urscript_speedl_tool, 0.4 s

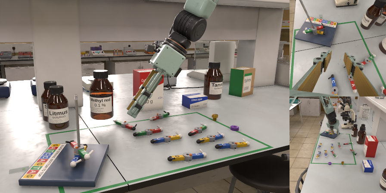R -35 264 888, -55 83 -8, -9 4 100, 49. Base. Camera 1296, 0 24 97, 100 -1 0

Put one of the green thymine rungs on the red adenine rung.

speedl(in_tool([-0.163, 0.159, -0.032, 0.32, 0.24, -0.57]), a=5)
rq_move(184)
set_base([0.000, 0.000, 0.000])
